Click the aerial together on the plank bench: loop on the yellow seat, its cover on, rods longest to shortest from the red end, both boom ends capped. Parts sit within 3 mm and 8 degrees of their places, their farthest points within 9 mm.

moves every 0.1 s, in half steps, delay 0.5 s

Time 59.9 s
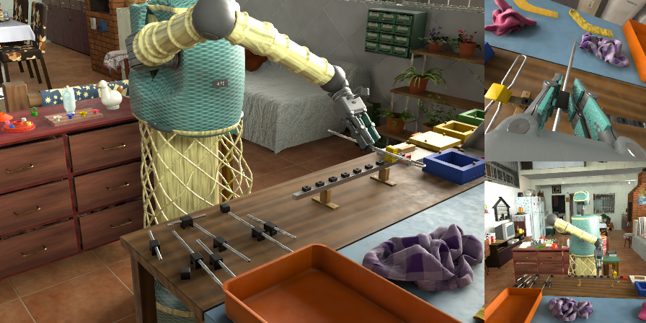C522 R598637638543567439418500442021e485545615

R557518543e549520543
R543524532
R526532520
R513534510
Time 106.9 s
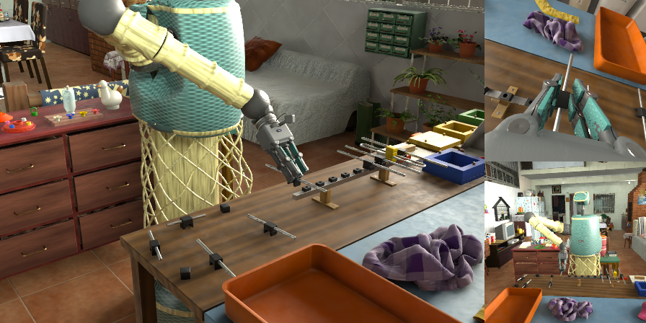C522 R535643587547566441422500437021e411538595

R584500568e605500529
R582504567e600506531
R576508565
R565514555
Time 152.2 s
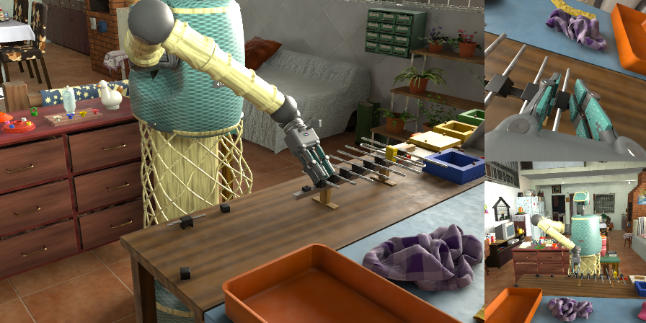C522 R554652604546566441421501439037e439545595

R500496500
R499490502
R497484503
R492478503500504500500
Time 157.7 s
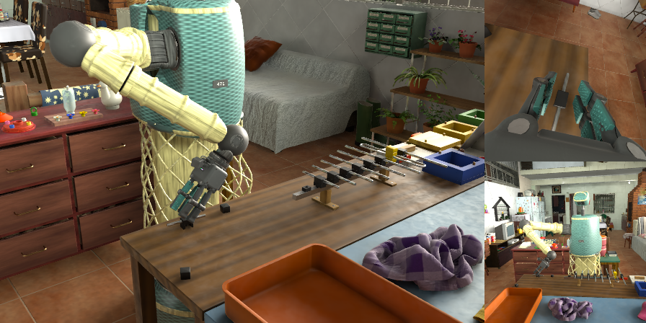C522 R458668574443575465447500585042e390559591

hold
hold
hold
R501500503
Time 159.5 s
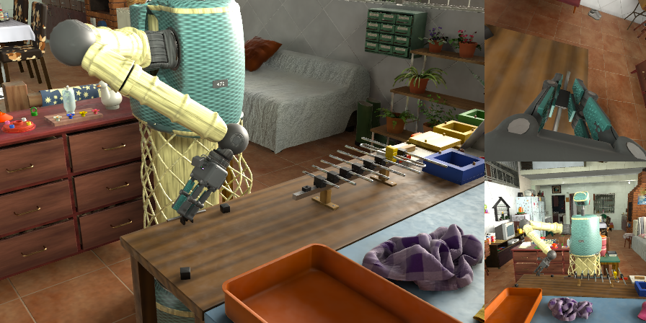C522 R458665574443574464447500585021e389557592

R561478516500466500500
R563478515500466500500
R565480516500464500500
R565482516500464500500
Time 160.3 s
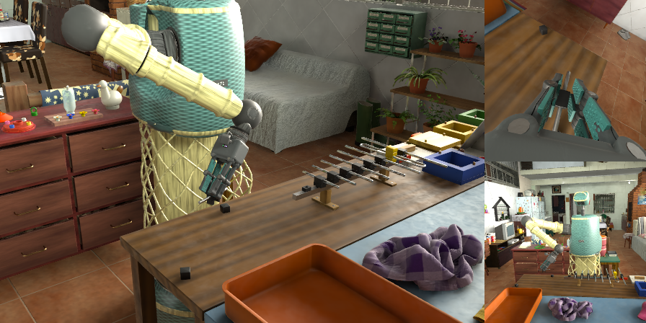C522 R480652579463574444416500555021e400547593

R564486518500464500500
R564486518500464500500
R563486517501464498500
R564488518501464498500
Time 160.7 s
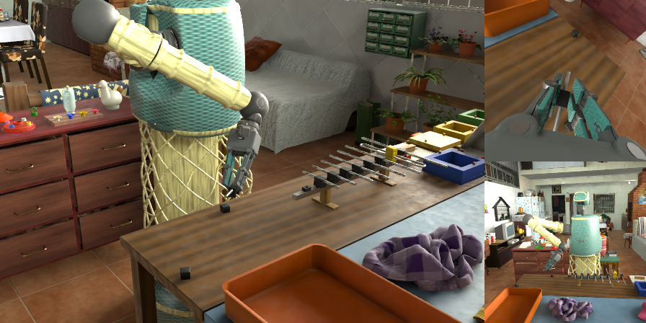C522 R492649582478574437406500533021e405544593

R565488516500464500500e511498500
R565488516500464500500e511498500
R563490517501464498500
R563492517501462498500
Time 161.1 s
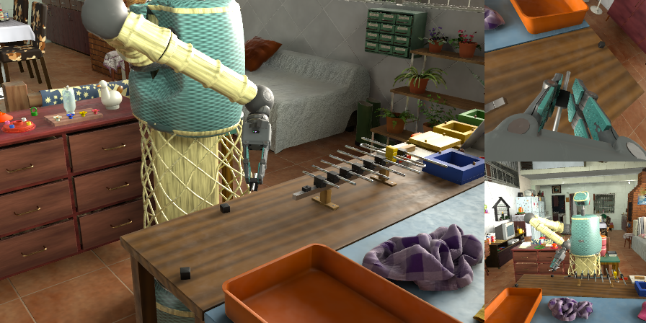C522 R508646587498574433400500503021e411540594

R563494517500464500500
R563494517500466500500
R558498517501466498500
R549504513501470498500
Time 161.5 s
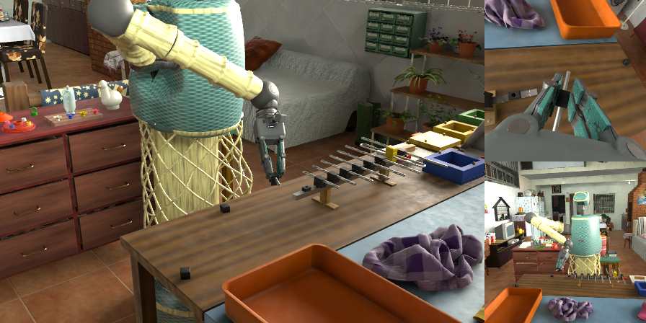C522 R521643590514574434402500479021e414540595

R539510511500478500500
R527514508500484500500
R517514505500490500500
R508514501501494498500
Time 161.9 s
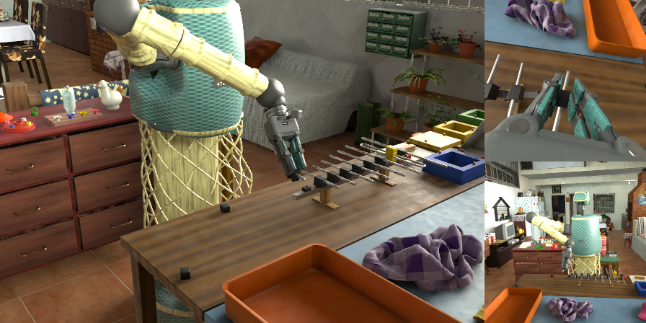C522 R535642594531574441411500454021e418539595

R504512500
hold
R500502500
hold
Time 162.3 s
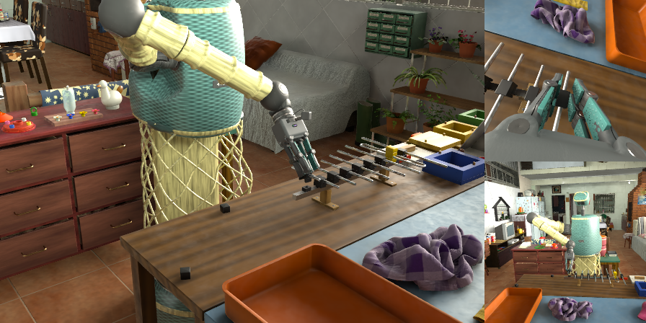C522 R542645596540574446420500440021e421540595

hold
hold
hold
hold
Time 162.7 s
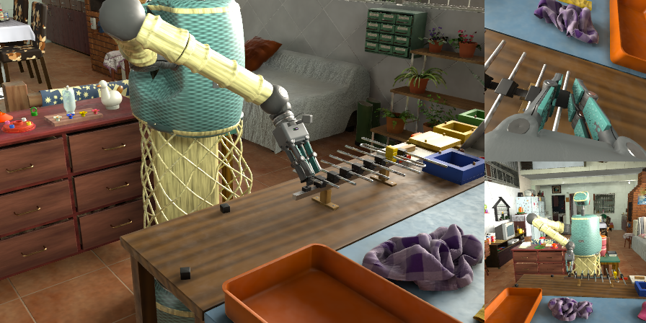C522 R543647596541574447421500439021e421542594

R501502503
R501504503
R500510500
R500516500
R502516501
R502514501
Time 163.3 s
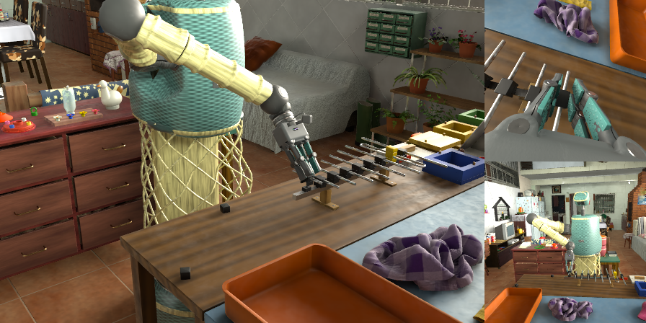C522 R543647596541574447421500439021e421542594

R500514500
R500516500
R500514500
R500512500
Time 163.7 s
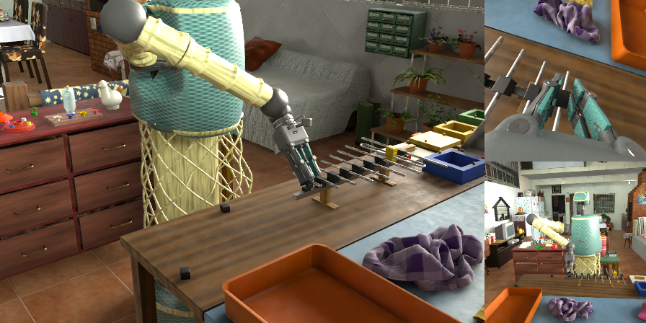C522 R543650596541574447421501439021e422544593

R500512500
R501514498
hold
hold
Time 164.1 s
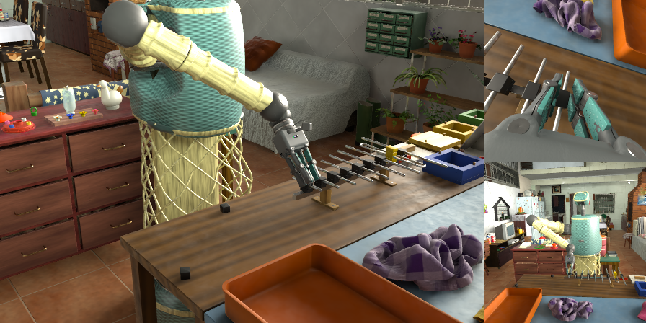C522 R543652596541574447421501439021e423546593

R500510500
R500506500
R502500501
R501498503
R501496503
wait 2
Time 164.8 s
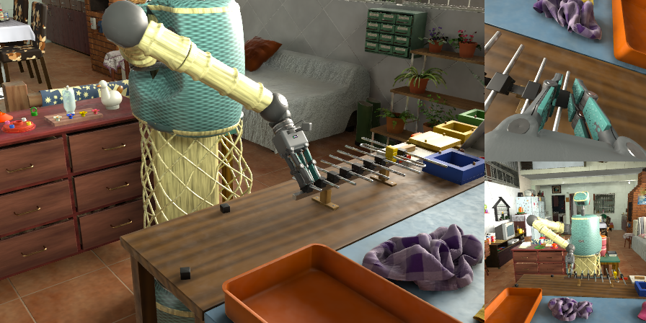C522 R543652596541574447421501439021e423546593

R499498502
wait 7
R500498500500500500522
hold
R501498503
hold
hold
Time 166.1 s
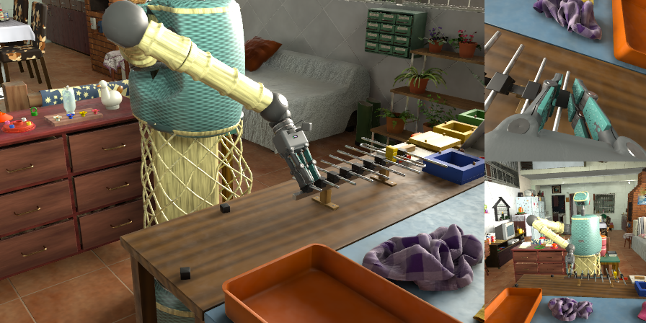C522 R543652596541574447421501439021e423546593

hold
hold
R500502500
R499500497
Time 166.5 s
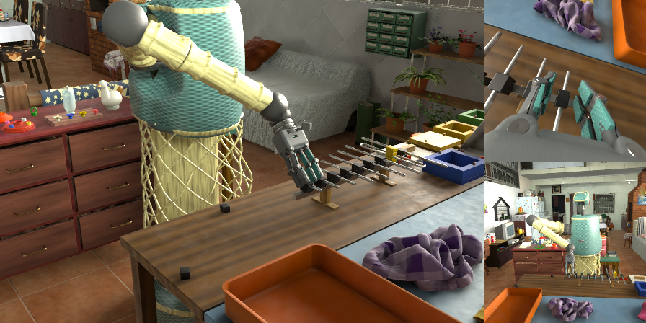C522 R543652596541574447421501439043e423546593

R498494499
R497486501
R496478498
R493472490
R487472475498502499500
R482478457496504498500
R480486436496506498500
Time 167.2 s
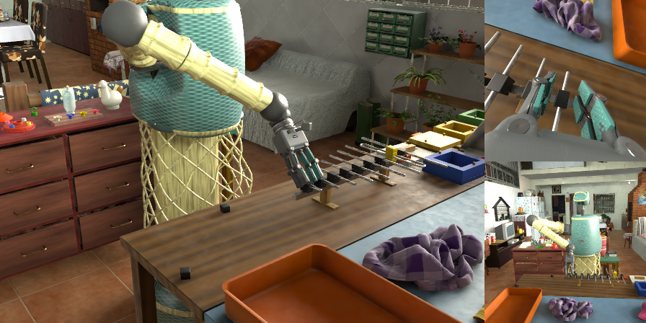C522 R543652596541574447421501439043e422545593

R477492420495506498500
R473500409493506497500
R471506404494508495500
R470510401494508495500
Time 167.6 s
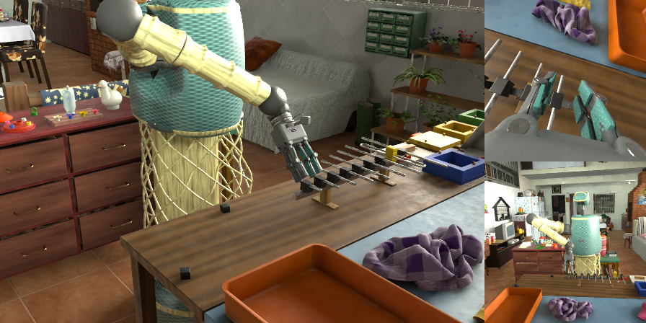C522 R541646593541574446420500439043e419542594

R470514399493506497500
R472518400493506497500
R471518402493508497500
R472520405494508495500
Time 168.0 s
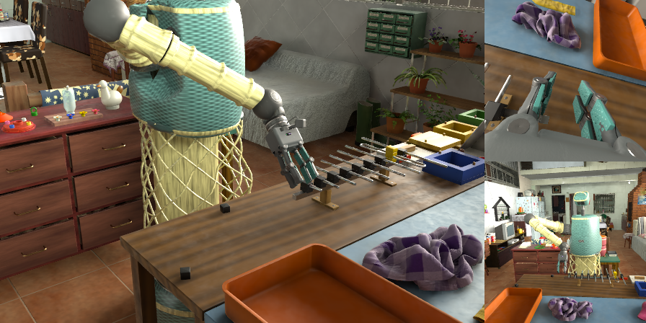C522 R535645574540570441417500444043e408544593

R473522409495506496500
R475520419495506498500
R481518435495506498500
R488514453
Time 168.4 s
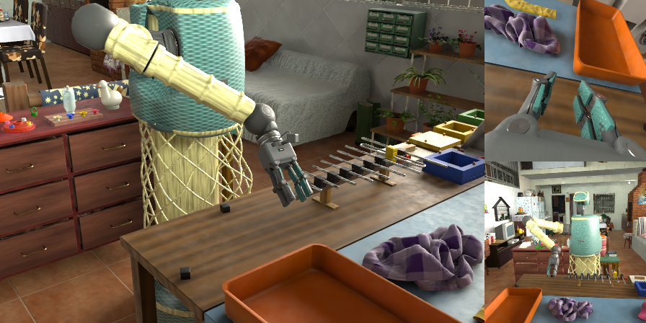C522 R529648551539566436415500448043e402550592

R492508468496502498500
R494504484
R498502495
hold
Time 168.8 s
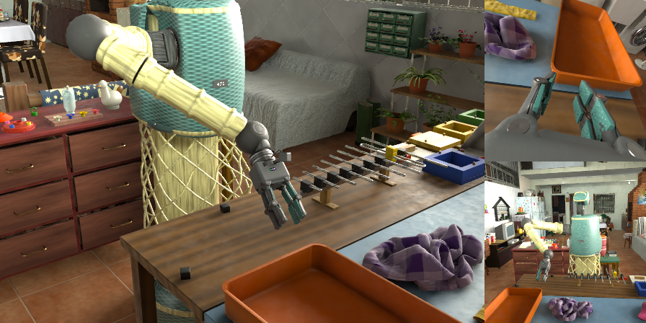C522 R524652534537563432412500452043e400555591

R502498501
hold
hold
B500500498
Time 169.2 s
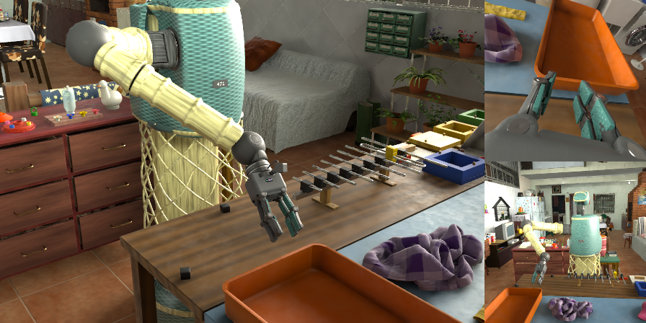C522 R522655526537561430411500454043e400558590

B500500488
B500500471
R494498499 B500500455
B500500445
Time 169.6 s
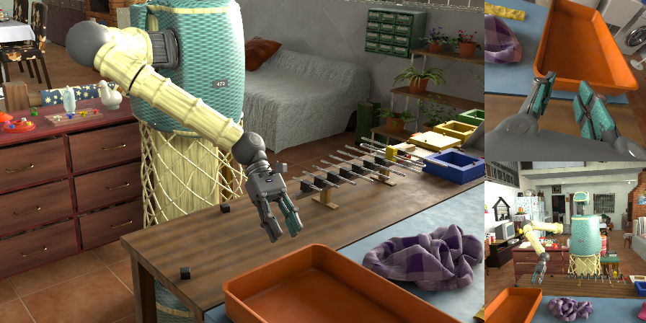C522 R522655525537561430411500454043e400558590

R496500501 B500500443
B500500448
B500500460
R504498501 B500500477
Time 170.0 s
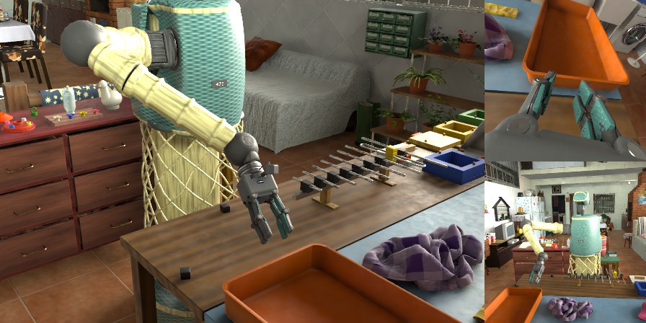C522 R508655522532561428409500459043e386558595

R506500501
R508500499
hold
hold
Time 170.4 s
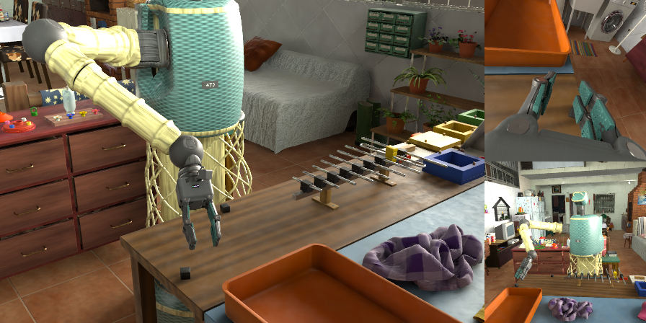C522 R467655516520561424403500474043e361558607

hold
hold
hold
hold
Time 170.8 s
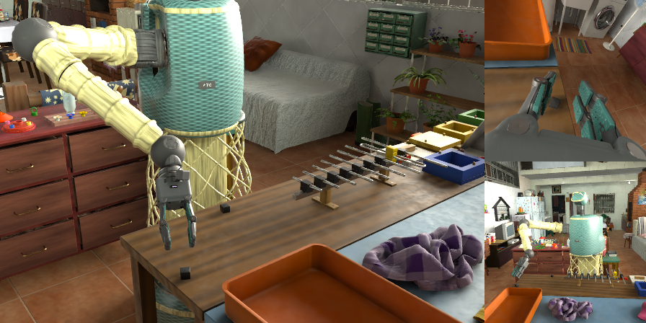C522 R462655515518561423403500477043e360558608

hold
R502502500
R502508498500502500500
R505518497500506500500
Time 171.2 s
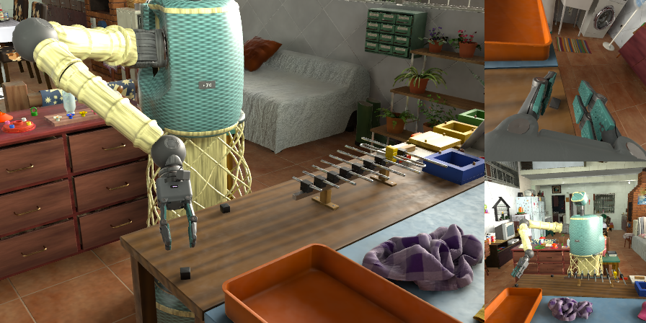C522 R462655515518561423403500477043e360558608

R509528493500508500500
R512534492500508500500
R509538493500508500500
R507534497500506500500
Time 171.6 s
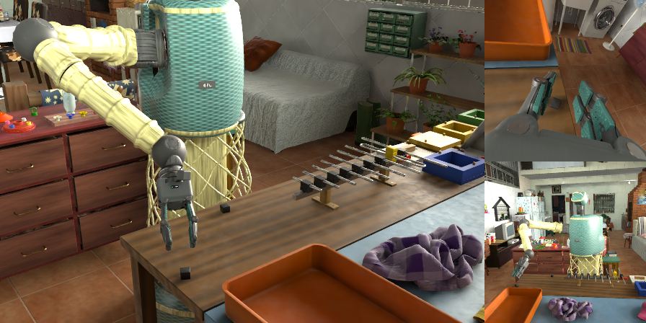C522 R462655515518561423403500477043e360558608

R504530499500504500500
R502526498
R502528500
R502524500
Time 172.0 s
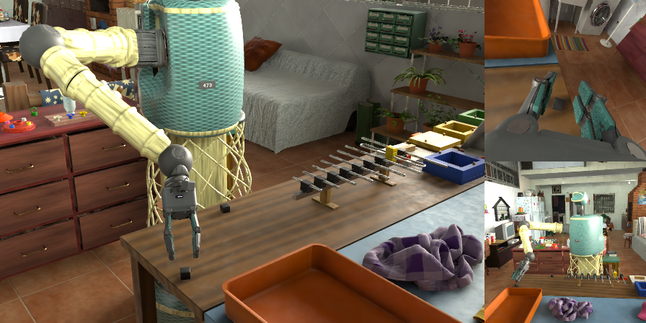C522 R464663514513561422401500484043e365564605

R500520500
R500514500
R502508502
R502504500
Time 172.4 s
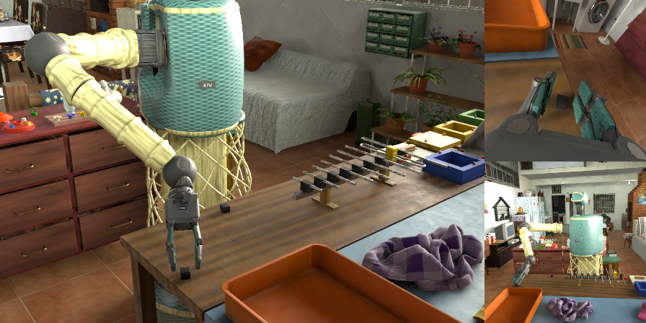C522 R464670513512562422401500485043e368568604

hold
hold
R502504500500500500490
R502504500500500500490
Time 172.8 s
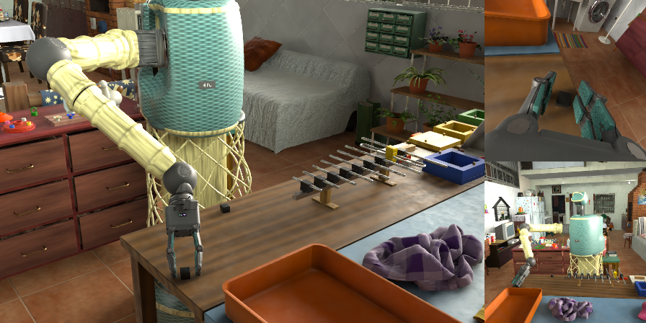C522 R464673513512561422401500485043e368570603

R502504500500500500490
R500504500500500500476
hold
hold
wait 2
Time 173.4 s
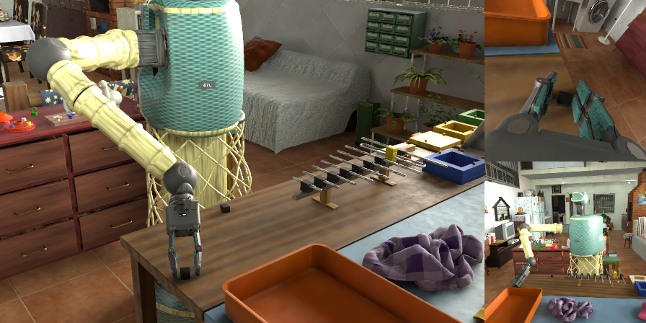C522 R465673513512561422401500485033e368570603

hold
hold
hold
R500502500
R500494500
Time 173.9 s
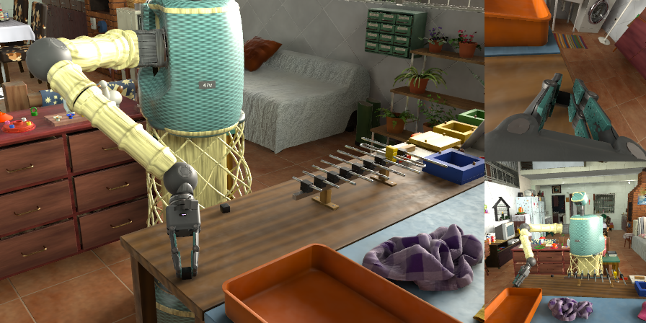C522 R465673513512561421401500485022e368570603

R500486500
R502474502502500500500
R505468507504502499500
R512466512509504497500
R517466519513506496500
R526470527517510493500
R533474534522514492500
R538480541526514490500
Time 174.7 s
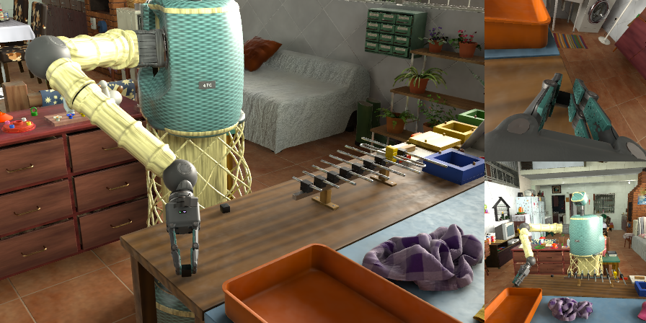C522 R465669514512562422401501485022e368567604

R541484544528516489500
R541484546531516487500
R543486548531516487500
R543488546531516487500
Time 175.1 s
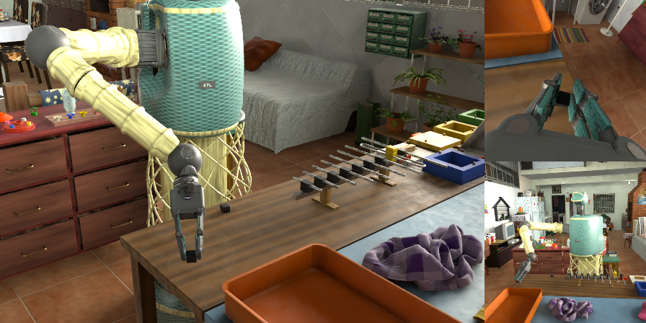C522 R469662519510569429401506492022e370560604

R543490546530516489500
R543490546530516489500
R543492548531516487500
R543492548531516487500
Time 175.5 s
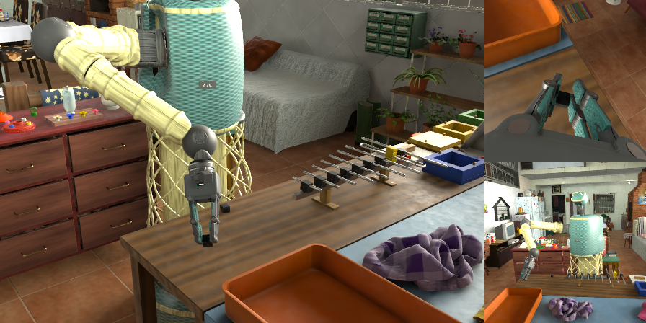C522 R478658528509582444401516506022e374557604

R541492546531516487500
R543490546531516487500
R541492546531516487500
R543492546531516487500
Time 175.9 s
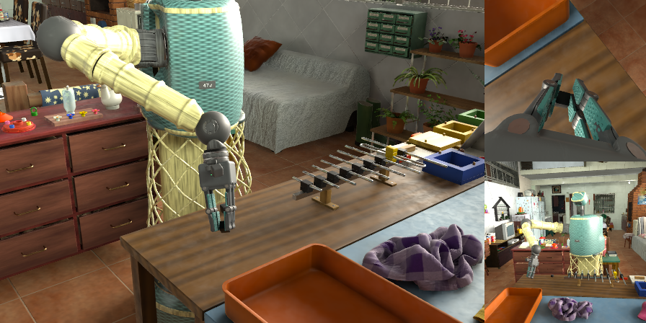C522 R486656538511591461404520521022e378557603

R543492546531516487500
R543494548530516489500
R543494548530516489500
R543494546529516487500
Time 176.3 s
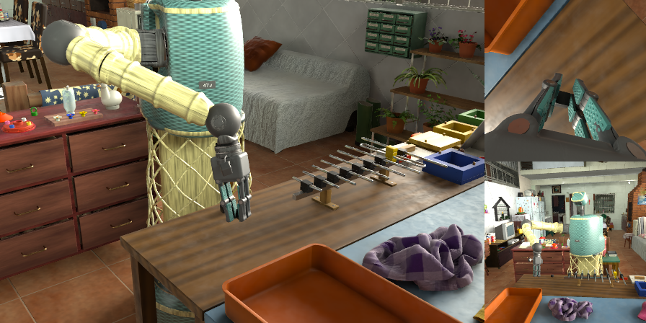C522 R497654549517597484411522540022e381560602

R543496546529516487500
R543496546531516487500
R541498546531516487500
R541500544529516487500
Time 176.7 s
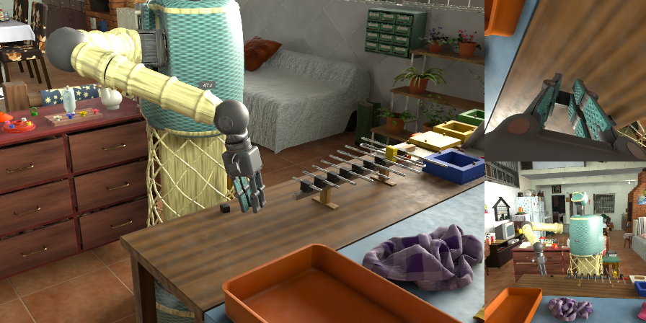C522 R506653560525597504419519555022e384565600

R539502543528514489500
R534506536524512490500e505540497
R527512529520510491500e500542498
R519514521513508494500
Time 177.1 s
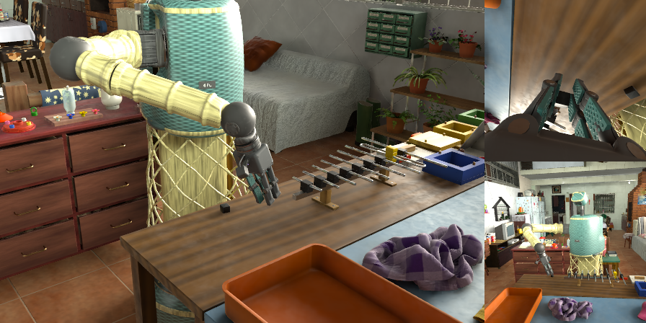C522 R516651570536591521428512569022e386572599

R512516514509506495500
R507514507
R501512504
R500508502
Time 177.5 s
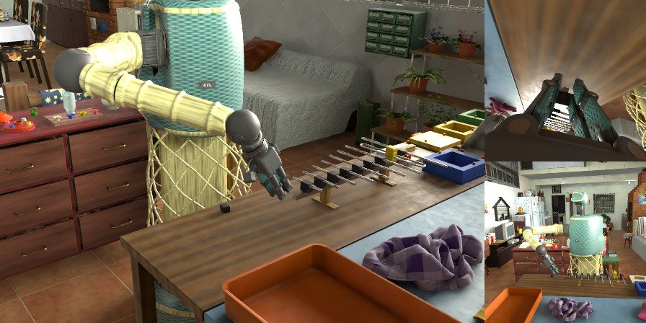C522 R524652579545582534436503577022e387580599

hold
hold
R502500500
hold
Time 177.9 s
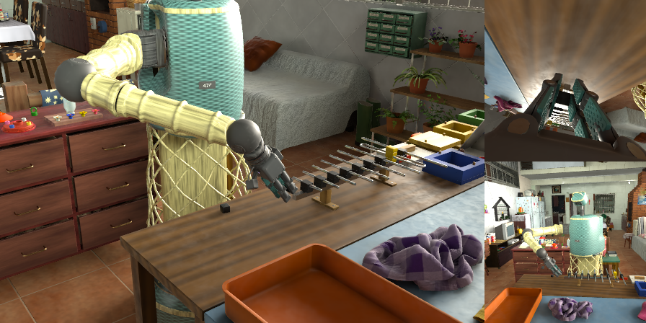C522 R526656581549579537439500579022e387584599

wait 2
R500502502
R502506502
R503514505
R503520507
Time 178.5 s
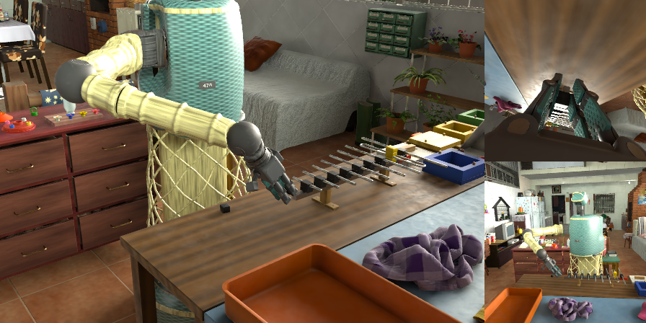C522 R526656581549579537439500579022e387584599

R501524508
R499524506
R497522506
R497520506
R499514504
